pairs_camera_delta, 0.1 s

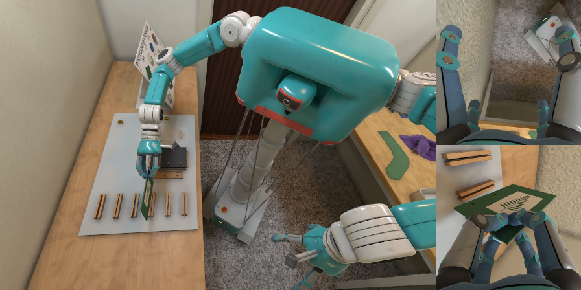R -239 108 701, -4 100 0, -62 -3 -78, 2, tips 0 -7 122, 8 0 120, 0 9 120, -8 0 122. L 199 255 467, -13 59 80, -87 -46 20, 126, tips 0 73 123, 73 0 123, 0 -73 123, -73 0 123. Base. Camera 793, 13 -59 -79

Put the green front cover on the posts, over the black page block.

R: position x=+1 y=-11 z=+0 rotation rx=-7.2 ry=+4.3 rz=+1.2 grip=-2 thumb thumb_x=+0 thumb_y=+19 thumb_z=-14 index index_x=-22 index_y=+0 index_z=-17 middle middle_x=+0 middle_y=-22 middle_z=-16 ring ring_x=+27 ring_y=+0 ring_z=-22 | L: position x=+0 y=+0 z=+0 rotation rx=-0.1 ry=+0.0 rz=+0.0 | base forward=+0 left=+0 turn_left=+0.0
